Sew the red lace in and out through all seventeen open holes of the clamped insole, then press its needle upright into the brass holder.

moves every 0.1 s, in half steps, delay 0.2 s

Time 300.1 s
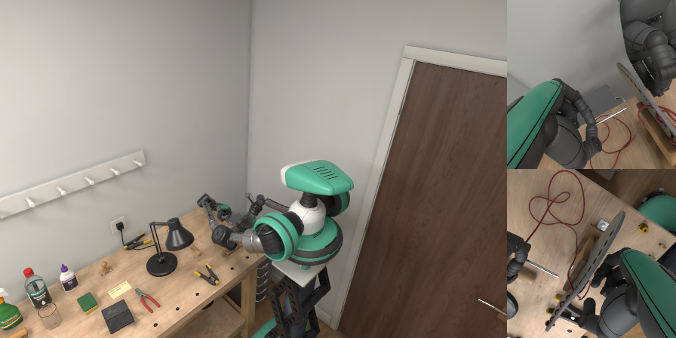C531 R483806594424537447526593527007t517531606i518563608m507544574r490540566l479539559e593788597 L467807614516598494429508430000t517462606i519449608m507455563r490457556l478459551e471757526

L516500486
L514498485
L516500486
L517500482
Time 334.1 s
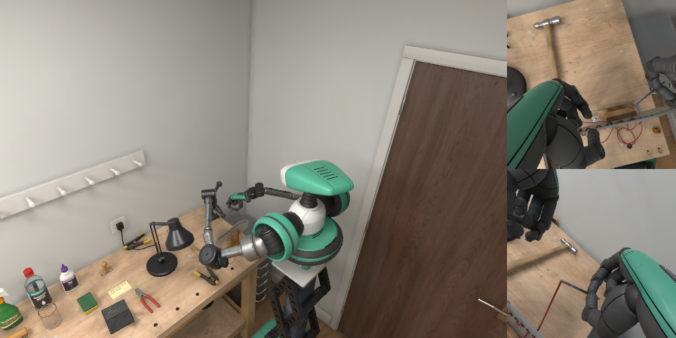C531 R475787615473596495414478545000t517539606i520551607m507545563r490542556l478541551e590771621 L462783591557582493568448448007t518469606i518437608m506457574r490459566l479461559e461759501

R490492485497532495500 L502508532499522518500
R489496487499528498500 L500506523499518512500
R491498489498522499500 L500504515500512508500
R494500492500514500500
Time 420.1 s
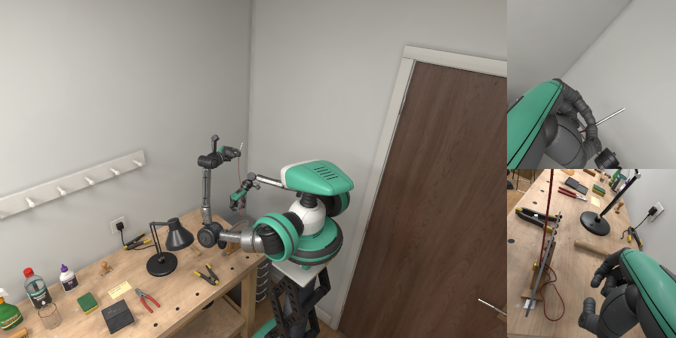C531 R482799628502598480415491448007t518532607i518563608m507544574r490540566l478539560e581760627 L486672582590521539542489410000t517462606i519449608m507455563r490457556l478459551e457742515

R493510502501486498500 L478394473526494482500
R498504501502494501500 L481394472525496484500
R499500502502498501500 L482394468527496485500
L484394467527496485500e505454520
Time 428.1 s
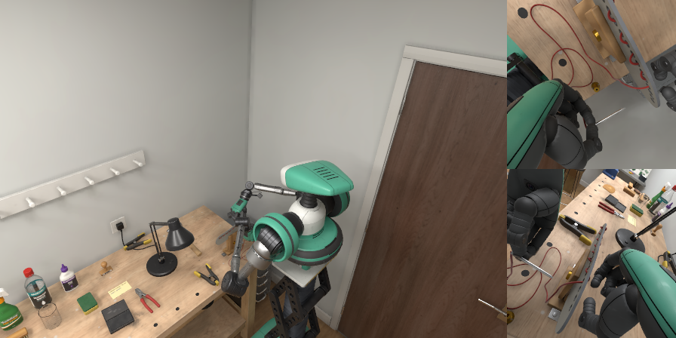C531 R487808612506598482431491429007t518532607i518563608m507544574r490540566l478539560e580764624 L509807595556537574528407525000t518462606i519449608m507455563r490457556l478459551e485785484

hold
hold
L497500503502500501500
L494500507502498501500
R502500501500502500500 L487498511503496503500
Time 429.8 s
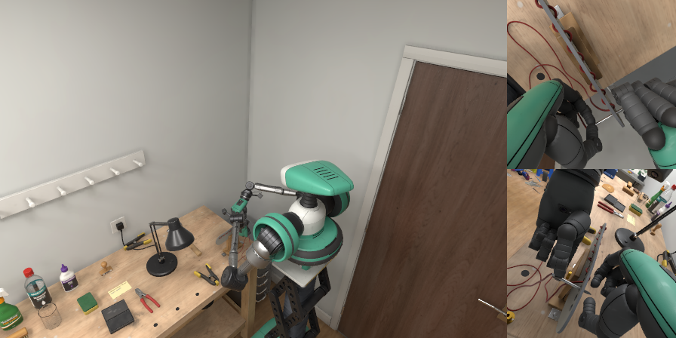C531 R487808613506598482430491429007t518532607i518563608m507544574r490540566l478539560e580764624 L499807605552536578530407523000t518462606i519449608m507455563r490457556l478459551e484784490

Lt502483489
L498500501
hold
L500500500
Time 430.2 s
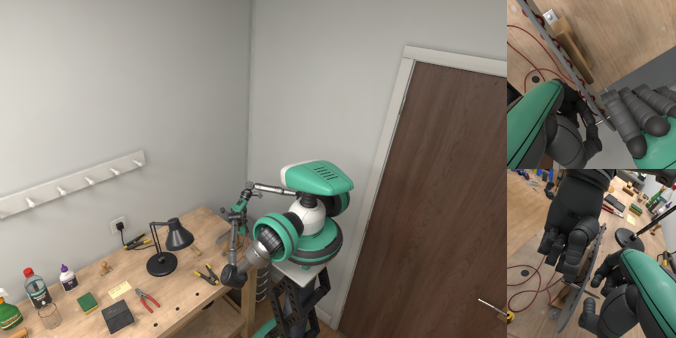C531 R487808613506598482430491429007t518532607i518563608m507544574r490540566l478539560e580764624 L497807607552536578530407523000t518462606i519449608m507455563r490457556l478459551e484784493

hold
hold
hold
hold
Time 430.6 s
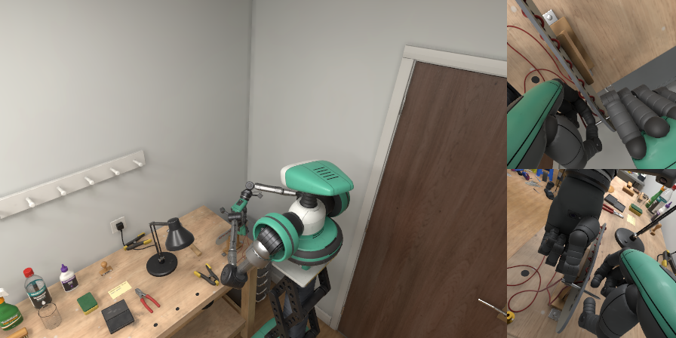C531 R487808613506598481430491429007t518532607i518563608m507544574r490540566l478539560e580764624 L496807607552536578530407523000t518462606i519449608m507455563r490457556l478459551e484784493

hold
Rt500505500i501494500
hold
Ri500494500
Ri500494500
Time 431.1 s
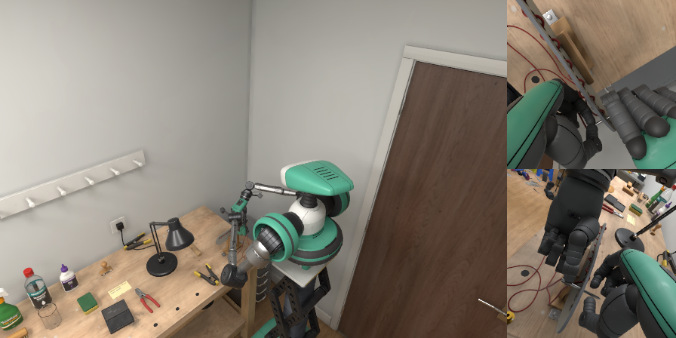C531 R487808613506598482430491429003t517534607i518560608m507544574r490540566l478539560e580764624 L496807607552536578530407523000t518462606i519449608m507455563r490457556l478459551e484784493

Ri501494500
Rt500501500i501495499
Rt500498499i500499499
Rt501504497i501495496m499500499r500500499l501500499
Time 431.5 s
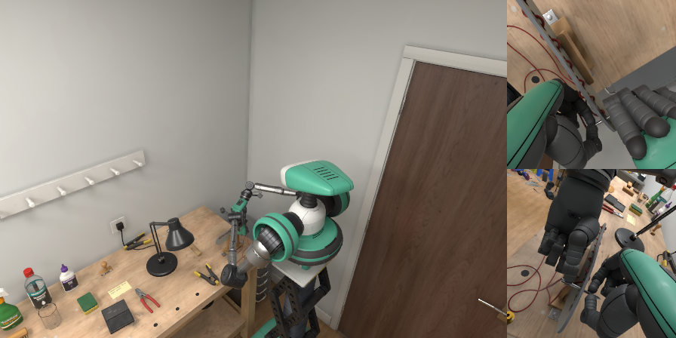C531 R487808613506598481430491429000t517536607i519553609m507544574r490540566l478539560e580764624 L496807607552536578530407523000t518462606i519449608m507455563r490457556l478459551e484784493

Rt501511493i502489492m500500497r500500497l501500497
Rt502516491i503486490
Rt502514492m500500497r500500497l501500497
Rt502515491i503485490m500500497r500500497l501500497
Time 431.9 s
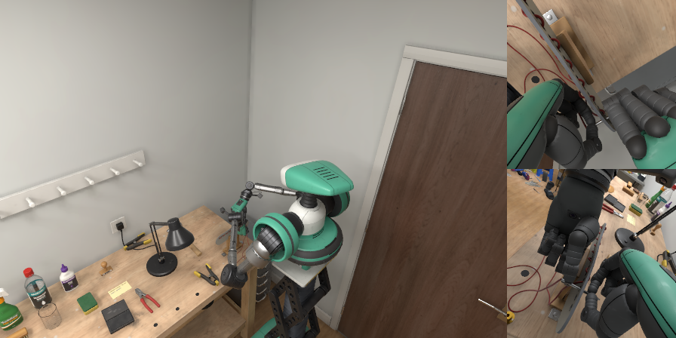C531 R487808613506598482430491429000t518538605i520551607m506544572r490540564l479539558e580764624 L497807607552536578530407523000t518462606i519449608m507455563r490457556l478459551e484784493

Rm500500497r500500497
Rt502515491m500500497r500500497l500500498
Rm500500497r500500497l500500498
Lt502484490i504515488m500500501
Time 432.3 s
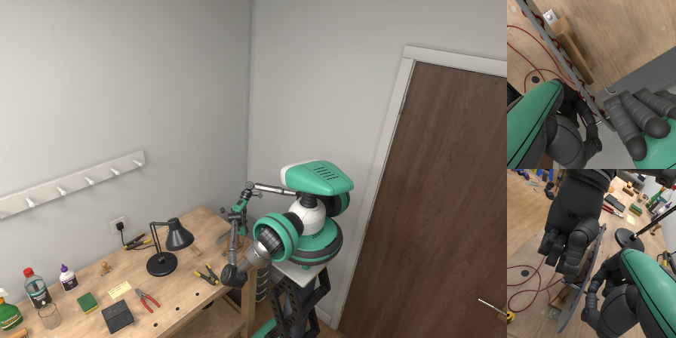C531 R487808613506598482430491429000t518538606i519550607m507544568r490540560l479539554e580764624 L496807607552536578530407523000t518462606i519449608m507455563r490457556l478459551e484784493

Rm500500497r500501498l500501498 Lt501492495i502506494m500502503r500501502l500500502
Lt500502499i500494498m499500506r500501505l501503504
Lt499507501i498489499m499499508r500502505l501502507
Rm500501499r499501499l500501499 Lt498509502i496489499m500499507
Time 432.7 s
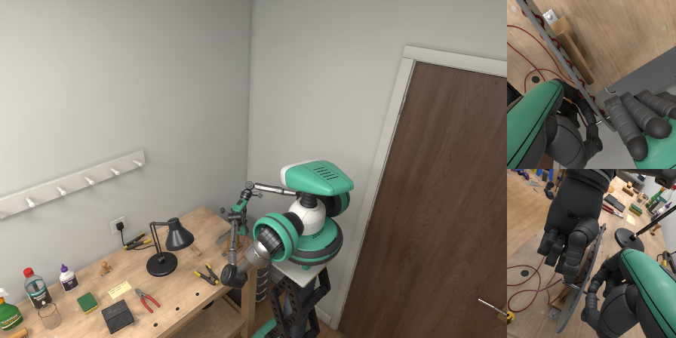C531 R487808613506598482430491429000t518538606i519550607m507544564r490541558l479540552e580764624 L497807607552536578530407523000t519461605i522447608m507456566r490458559l478460553e484784493

Lt499506501i497492501m500501505r500500502
Lt500502499i499498500m500501503r500500502l500500502
Rr500501499l500501500 Lt500500499i500501500
Lr500500502
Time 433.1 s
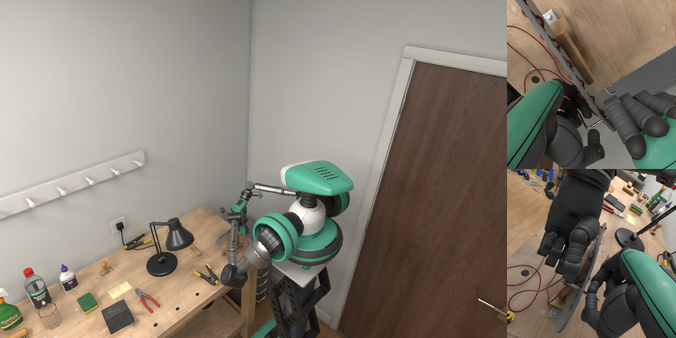C531 R487808613506598481430491429000t518538606i519550607m507545563r490541557l478541551e580764624 L496807607552536578530407523008t517469607i518436608m506456573r490459562l478461558e484784493

hold
L499498496r500500502
L496496491r500501501
R498500501 L494492484499502502500
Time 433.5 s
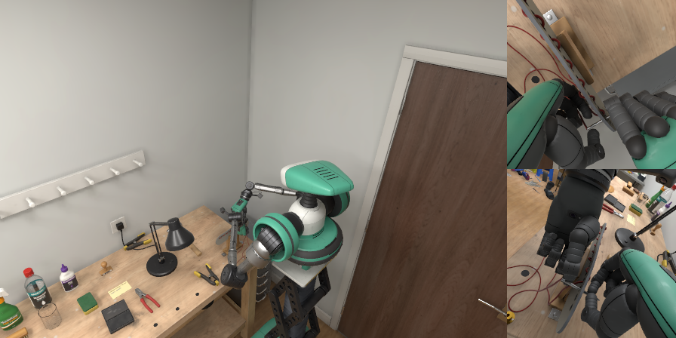C531 R487808613506598482430491429000t518538606i519550607m507545563r490542556l478542551e580764624 L496807607552536578530407523007t517469606i518437608m506456574r490459565l478461560e484784493

R492500506 L490488477499506504500r500501501
R486498513 L485482473500512506500
R480496520500504500500 L481478472499518510500
R480494521500510500500 L481474472499526512500
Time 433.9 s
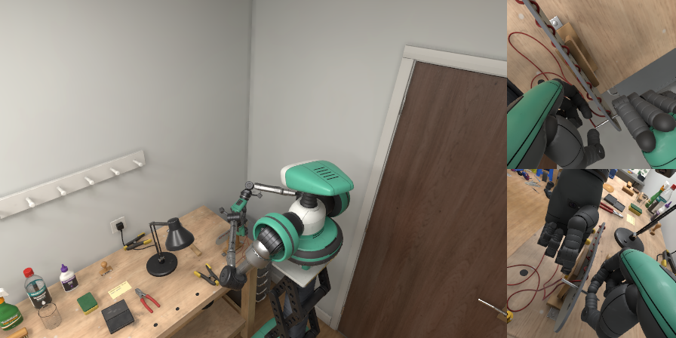C531 R486808614506598481430491429000t518538606i519550607m507545563r490542556l478542551e579764624 L494805602554538576533408522007t517469606i518437608m506456574r490460566l478461560e482783489

R482490522501516502500 L478472473499530512500
R487486519501524502500 L478472473501534511500
R491480516501530504500 L480472474502536509500
R496478514501534504500 L480472476502536509500
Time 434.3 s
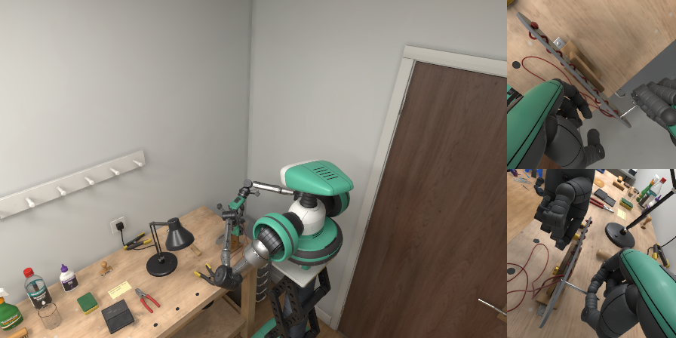C531 R482807618504598481424491435000t518538606i519550608m507545563r490542556l478542551e577763624 L491800597563542565543411516007t517469606i518437608m506456574r490460566l478461560e477779487

R499478510501536504500 L478472475502536507500
R499478510501538504500 L478472475505536505500
R499478510500538506500 L477472477504536507500
R498478508502536507500 L476474483504536507500
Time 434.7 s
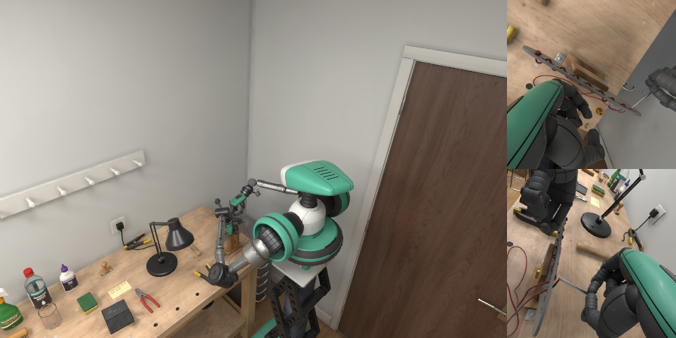C531 R481802621495598482410488459000t518538606i519550608m507545563r490542556l478542551e586764626 L486794590576545546551414500007t517469606i518437608m506456574r490460566l478461560e471773486

R498478508502536507500e535496507 L473474491504534509500
R498478508500536506500 L470476496505534512500
R501478504498536506500 L468476504506532516500
R500480500499536504500 L466478510505532518500
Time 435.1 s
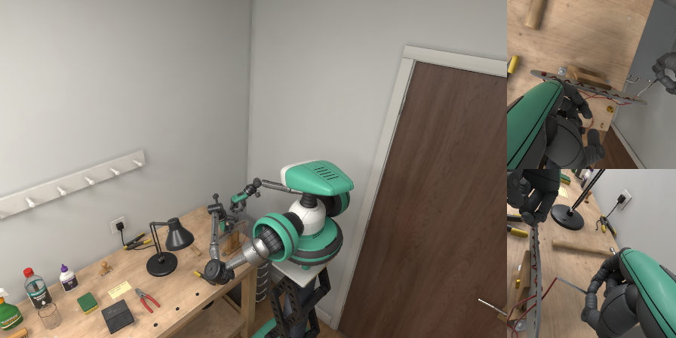C531 R480797623486598485403484484000t518538606i519550608m507545563r490542556l478542551e593764627 L481789587582550527555418483007t517469606i518437608m506456574r490460566l478461560e466769488

R499478496499538504500 L466478511504530522500
R500478494499538504500 L465478513504528524500
R499478489498536501500 L467478514503528526500
R499478489498534501500 L471480517503528528500
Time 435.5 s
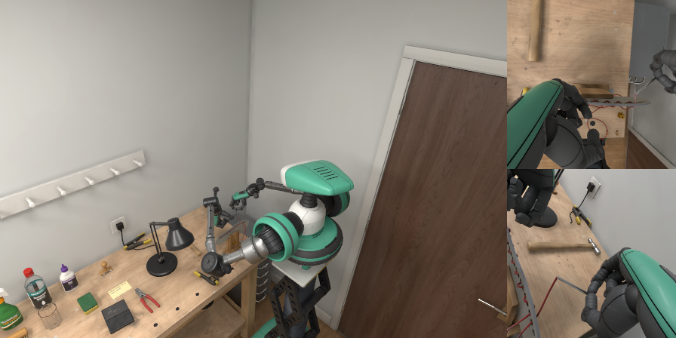C531 R480793622480597489402481510000t518538606i519550608m507545563r490542556l478542551e597765626 L474785589578561512561428468007t517469606i518437608m506456574r490460566l478461560e463764494

R499478487496534501500 L474484518502526530500
R499480489496534499500 L480490521502526530500
R499480489497536497500 L486496527500526529500
R495482486499536498500 L493502533500526529500
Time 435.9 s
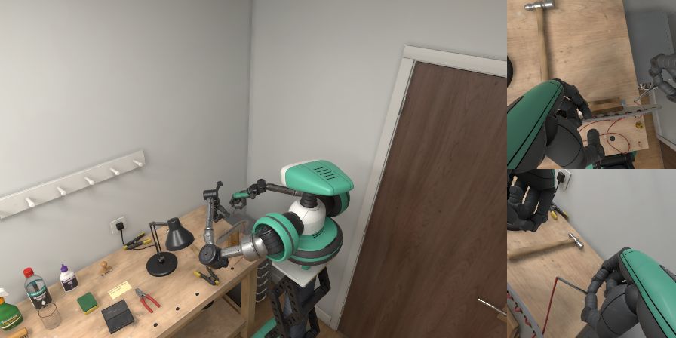C531 R480788620477597492408481534000t518538606i519550608m507545563r490542556l478542551e596768624 L467783592565576498567441454007t517469606i518437608m506456574r490460566l478461560e460758500

R493486486498536499500 L498508537499526527500
R492490485498534499500 L500512537500524523500
R490494485498532499500 L502510532499522518500
R487496486500528500500 L502508523501516513500
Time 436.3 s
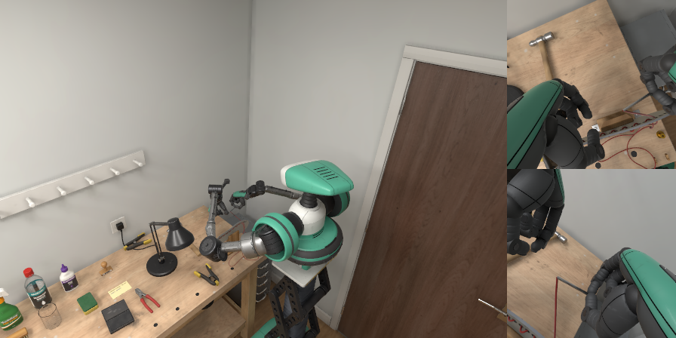C531 R479785618476597496418482554000t518538606i519550608m507545563r490542556l478542551e592770622 L466784598551585488567452443007t517469606i518437608m506456574r490460566l478461560e460756506

R489498487500520500500 L500504515502510509500
R494500492500512500500 L500502506
R497500495500506500500 L499500502499502502500
hold
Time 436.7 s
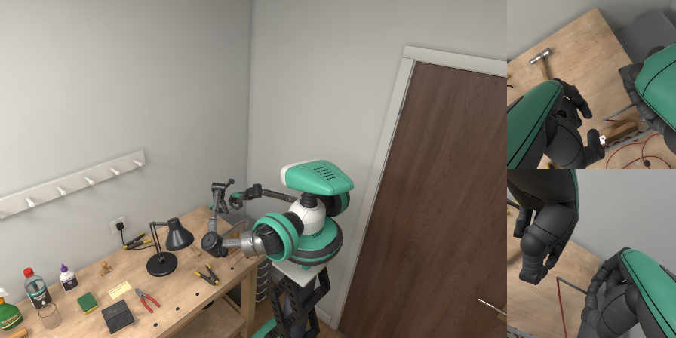C531 R477785616476597499429483568000t518538606i519550608m507545563r490542556l478542551e585772618 L466786602542589483564458436007t517469606i518437608m506456574r490460566l478461560e461754512

hold
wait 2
R500500500 L504498501
L509498506
L513498512500502500500
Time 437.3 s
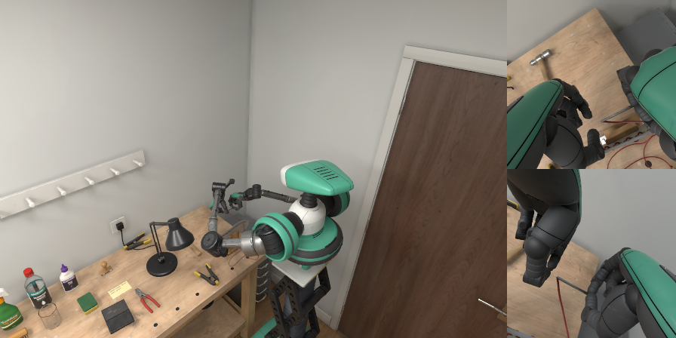C531 R476785616476597500430483569000t518538606i519550608m507545563r490542556l478542551e584773617 L466786602541589483564458436007t517469606i518437608m506456574r490460566l478461560e461754512

L517498515
L517498515500502500500
L515498514500502500500
L508500508
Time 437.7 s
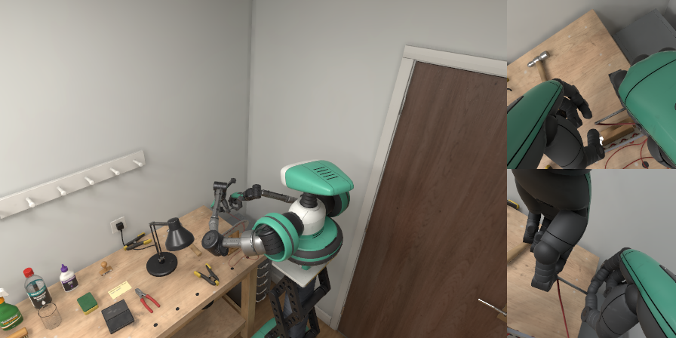C531 R476785616476597500430483569000t518538606i519550608m507545563r490542556l478542551e584773617 L468786604541589482564458435007t517469606i518437608m506456574r490460566l478461560e462754514

hold
hold
hold
Lt500495500i500505500
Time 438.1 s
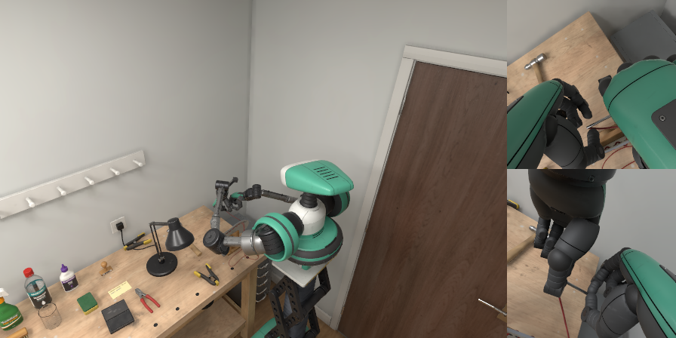C531 R476785616476597500430483569000t518538606i519550608m507545563r490542556l478542551e584773617 L470786606541589482563458435007t517469606i518437608m506456574r490460566l478461560e463754516

hold
Li500505500
Li500505500
Lt500499500i500505500
Lt500499500i501505500
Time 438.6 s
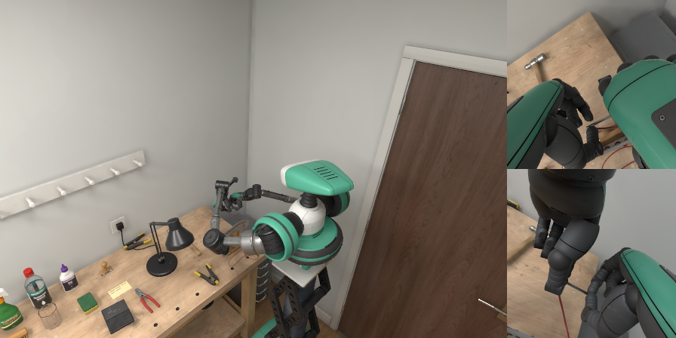C531 R476785616476597500430483569000t518538606i519550608m507545563r490542556l478542551e584773617 L470786606541589482563458435000t517464606i518442608m506456574r490460566l478461560e463754516

Lt500498500i500504499
Lt500497500
Lt500496500i500501500
Lt500498499i500503499
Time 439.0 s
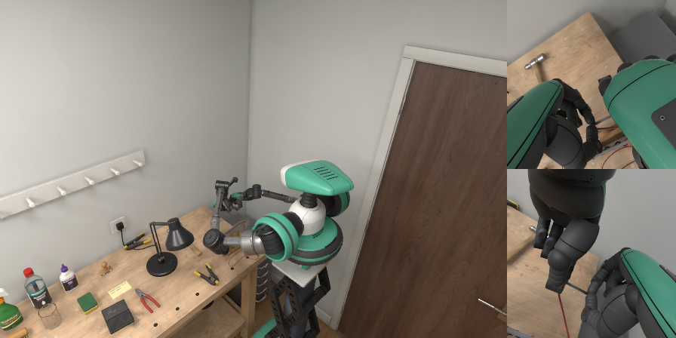C531 R476785616476597500430483569000t518538606i519550608m507545563r490542556l478542551e584773617 L470786606541589482563458435000t517463606i519447608m506456574r490460566l478461560e463754516

Lt501498498i501504498m500500499r500500498l501500499
Lt501497498i501506497m500500498l501500498
Li501505497m500500497r500500498
Rt502512493i503489492 Lr500499498l500500498
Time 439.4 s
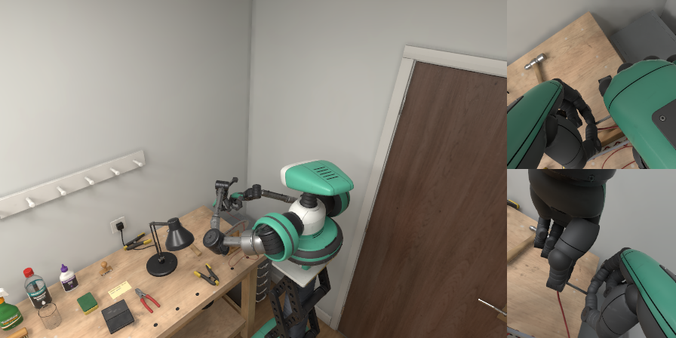C531 R476785616476597500430483569000t518538606i519550608m507545563r490542556l478542551e584773617 L470786606541589482563458435000t517461606i519448608m506456574r490460566l479461559e463754516

Rt501504498i501496498 Lt500496498i501505497m500500498
Rt500499500i500501500 Lt500495497i501506496r499499498
Rt500498500 Lt501494497m500500498l500499499
Rt500498500i500502500
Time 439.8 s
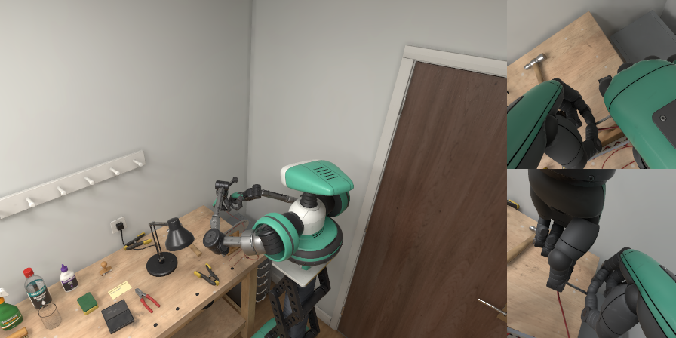C531 R476785616476597500430483569000t518538606i519550608m507545563r490542556l478542551e584773617 L470786606541589482563458435000t518461606i519448608m506456571r491459563l479461557e463754516

Rt500497500i499503501 Lt501493496i502508495r500500498l500499499
Rt500494501i499509500m500499503r500499502l500499502
Rt500493501i499510500m500499507r500499504l501498503 Lt501492496i502509495m500500499l500500499
Rt500497500r500499503l501498505
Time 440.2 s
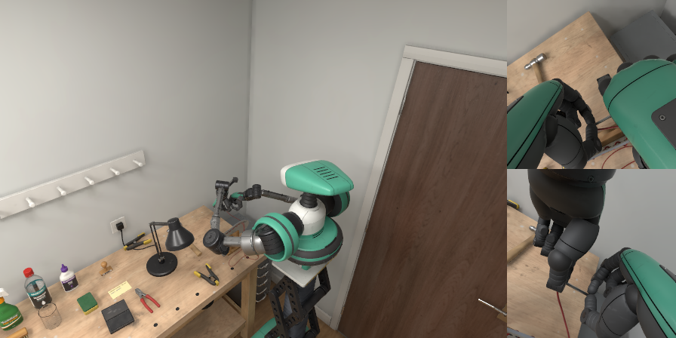C531 R476785616476597500430483569000t518535606i519552608m507545563r490542556l478542551e584773617 L470786606541589482563458435000t518461606i519448608m506456569r490459562l478460556e463754516

Rt500501500m500500506r500499506 Lt501490495i502510494m500500498r500499499l501500499
Rm500500505
Rr500500504l500500502 Lt501489493i502511492r500499499l500500499
Rr500500502
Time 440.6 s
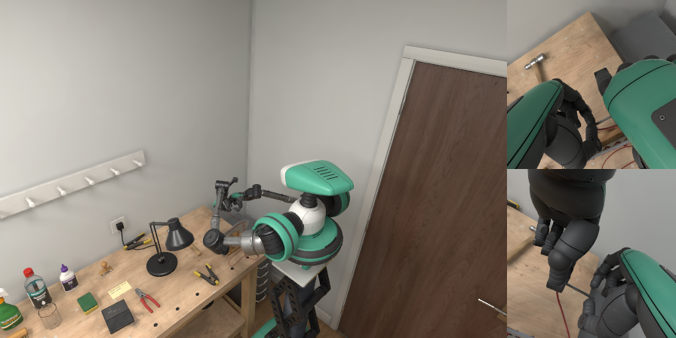C531 R476785616476597500430483569007t517531607i518562608m507544571r490540562l479539556e584773617 L470786606541589482563458435000t518461606i519449608m507456567r490459560l479460555e463754516

Rr500500502l500500502 Lt501488493i502512491m500499499r500500499l500500499
R504498501
R511496507 Lt501487492i502513490m500500498r500500498l501499499
R519492515l501500501 L500496500t502486492m500500498r500499498l500499499
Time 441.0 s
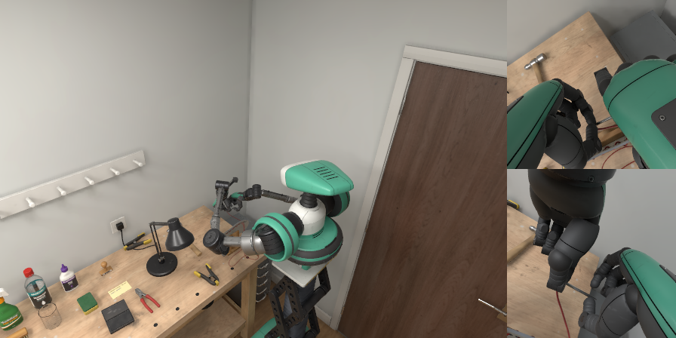C531 R476785616476597500430483569006t518532607i518562608m507544574r490540566l478539558e584773617 L470786606541589482563458435000t518461606i520449608m506456566r490458559l478460553e463754516

R529490522498502499500 L498484501505498497500i503514490l500499498
R539486525494506498500e533492515 L493470504510494494500t501490494i502510493m500499498r500499498e490492491
R540490519486512498500e530494512 L488452507515488490500t501493496i502508495
R540492513480516499500 L484432512521486485500
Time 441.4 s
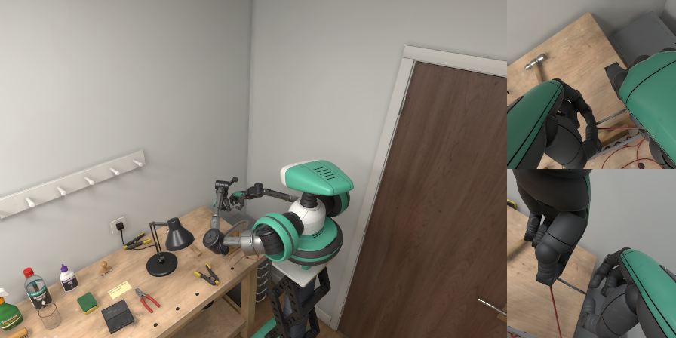C531 R480784618476597499430483570006t518532607i518562608m507544574r490540566l479539559e587772619 L470784607542589483563458435000t518461606i519448608m507456564r490457557l478459552e463754516

R536496506474520497500 L485420517526484482500
R533498501472524497500 L490412520528482481500
R532502496470524496500 L494408523528480481500
R532502496470524496500 L496404524528482481500
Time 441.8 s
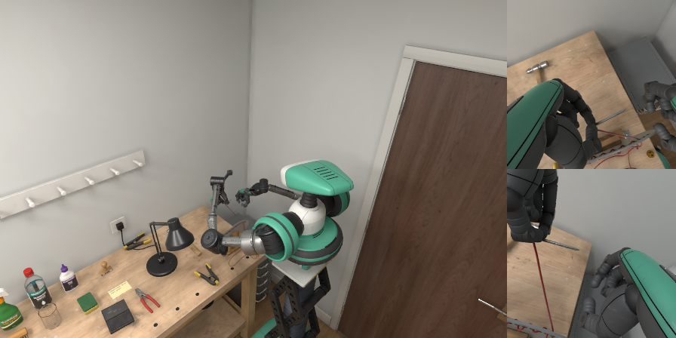C531 R489782621476596487440496580006t518532607i518562608m507544574r490540566l479539559e593773620 L467769610552585503566462435000t517461606i519449608m507455563r490457556l478458551e461751514

R533504494470524496500 L496402522527484478500
R531506494470524496500 L499400520527484478500
R528510489470524496500 L499398520526484480500
R526512486469524498500 L499394518528486481500
